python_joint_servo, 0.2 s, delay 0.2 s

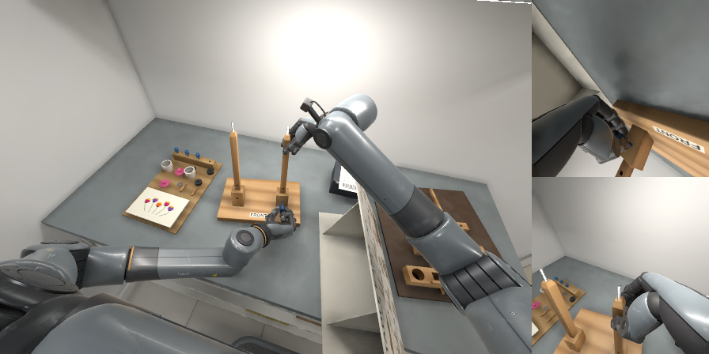R joints 49 20 -42 94 46 -69 64, 603 111 258, -24 54 -80, 97 19 -16, 11, tips 17 33 122, 25 61 125, 6 61 125, -13 54 121. L joints 13 49 -66 105 -47 -31 -13, 513 95 68, 97 15 -17, -5 87 49, 4, tips 16 -37 123, 24 -56 125, 6 -58 124, -14 -43 57. Torso joints 692. Base. Head 17 49. Camera 122 23 684, 63 20 -75, 30 -95 0
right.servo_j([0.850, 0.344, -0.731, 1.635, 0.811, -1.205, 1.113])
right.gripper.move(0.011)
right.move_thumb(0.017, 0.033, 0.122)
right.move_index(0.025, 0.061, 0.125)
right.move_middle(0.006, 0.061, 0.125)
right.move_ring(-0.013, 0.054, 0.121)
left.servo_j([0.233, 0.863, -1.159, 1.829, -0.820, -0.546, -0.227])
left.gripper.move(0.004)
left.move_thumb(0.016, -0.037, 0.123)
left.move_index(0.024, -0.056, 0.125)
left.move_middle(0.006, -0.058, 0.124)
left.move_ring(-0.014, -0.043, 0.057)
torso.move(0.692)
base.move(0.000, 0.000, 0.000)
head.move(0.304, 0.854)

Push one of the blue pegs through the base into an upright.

right.servo_j([0.843, 0.341, -0.740, 1.627, 0.814, -1.207, 1.111])
right.gripper.move(0.000)
right.move_thumb(0.024, 0.073, 0.100)
right.move_index(0.023, 0.032, 0.111)
right.move_middle(0.006, 0.043, 0.117)
right.move_ring(-0.013, 0.055, 0.121)
left.servo_j([0.290, 0.861, -1.157, 1.784, -0.732, -0.516, -0.246])
left.gripper.move(0.000)
left.move_thumb(0.023, -0.078, 0.099)
left.move_index(0.022, -0.031, 0.112)
left.move_middle(0.006, -0.034, 0.109)
left.move_ring(-0.013, -0.042, 0.057)
head.move(0.306, 0.853)
